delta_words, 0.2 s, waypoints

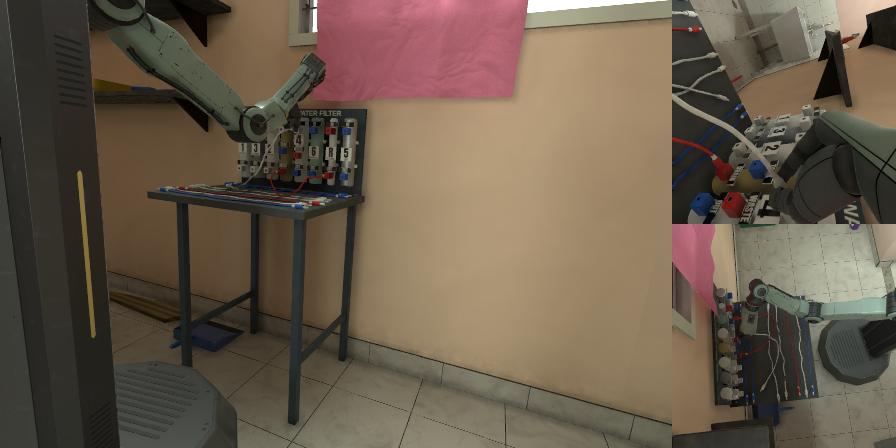R -173 -83 1433, 16 82 55, -91 -8 40, 0, tips 19 44 148, 21 70 150, 8 54 76, -13 51 67. Base. Camera 887, 1 20 98, 100 -5 0

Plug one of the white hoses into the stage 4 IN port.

R right 3 away 5 tipaway 0 open 1t502518494i503481493m500500500r500500501 B500500500
